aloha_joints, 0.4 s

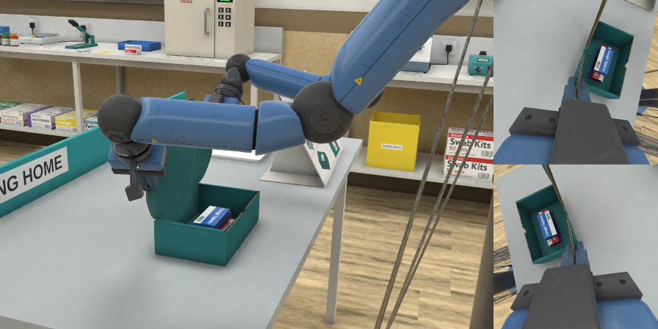R joints 13 15 86 42 -93 -76, 570 -176 173, 25 63 -73, 93 -37 -1, 7. L joints 6 29 64 43 -94 -90, 614 122 172, 4 -68 -73, -100 -6 0, 7. Torso joints 771. Base. Camera 273 1101 546, 14 -94 -31, -99 -16 2
[0.111, 0.510, 1.113, 0.750, -1.645, -1.568, 0.07, 0.230, 0.256, 1.503, 0.738, -1.615, -1.329, 0.07, 0.771, 0.000, 0.000, 0.000]

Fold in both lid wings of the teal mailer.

[0.097, 0.314, 1.418, 0.715, -1.502, -1.248, 0.00, 0.183, 0.095, 1.716, 0.644, -1.430, -1.027, 0.00, 0.771, 0.000, 0.000, 0.000]
